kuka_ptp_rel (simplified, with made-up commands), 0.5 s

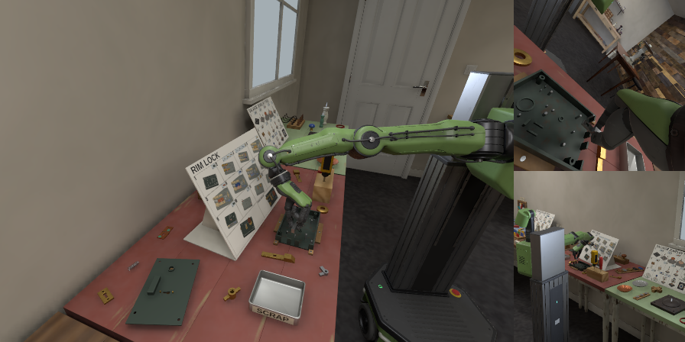R joints -60 92 19 103 26, 203 -694 71, 25 -5 -97, 35 94 4, 0, tips 16 35 125, 16 56 126, 7 45 64, -10 43 56. Torso joints 548. Base. Camera 796 -785 550, -89 -5 -45, -7 100 3

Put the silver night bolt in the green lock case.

PTP_REL {A1 -0.05, A2 -0.09, A3 0.27, A4 -0.32, A5 -0.10}
